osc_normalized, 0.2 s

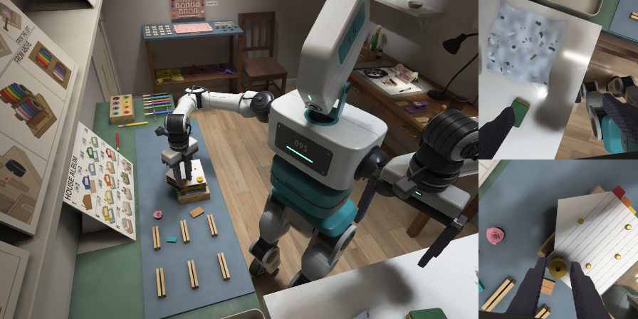R 366 -334 118, 0 0 -100, -99 -13 0, 36. L 287 334 403, 0 0 -100, 0 -100 0, 128. Base. Camera 767 374 912, -53 -54 -65, -73 68 3

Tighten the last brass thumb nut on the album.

[0.003, -0.001, -0.002, 0.004, 0.004, 0.656, 0.44, 0.000, 0.000, 0.000, 0.000, 0.000, 0.000, -1.00, 0.000, 0.000, 0.000]
